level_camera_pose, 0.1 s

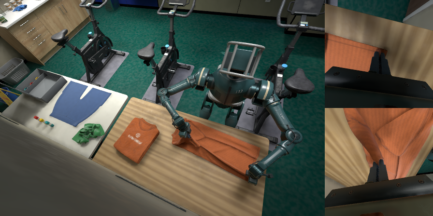R 57 1129 424, 31 94 -16, 37 3 93, 3. L 467 1227 133, 20 98 -9, -42 0 -91, 3. Base. Camera 2079, -11 85 52, 99 13 0
R514782356531594484537503593003 L617807283520598491458500409003 B500500500

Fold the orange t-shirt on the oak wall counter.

R517786360532594488528503596004 L618807284519598492459501409002
